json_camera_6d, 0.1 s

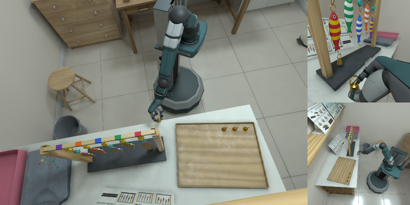R 29 107 1080, 33 84 43, -90 41 -12, 9, tips 16 29 124, 16 61 126, 7 45 62. Base. Camera 1908, -10 -40 -91
{"arm": {"position": [0.029, 0.107, 1.080], "rotation": [0.278, 0.354, -0.893, -0.903, 0.413, -0.118], "gripper": 0.009, "thumb": [0.016, 0.029, 0.124], "index": [0.016, 0.061, 0.126], "middle": [0.007, 0.045, 0.062]}, "base": [0.000, 0.000, 0.000]}

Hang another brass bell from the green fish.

{"arm": {"position": [0.030, 0.107, 1.080], "rotation": [0.279, 0.355, -0.892, -0.904, 0.411, -0.119], "gripper": 0.000, "thumb": [0.016, 0.038, 0.122], "index": [0.017, 0.052, 0.123], "middle": [0.007, 0.045, 0.063]}, "base": [-0.027, 0.000, -0.002]}
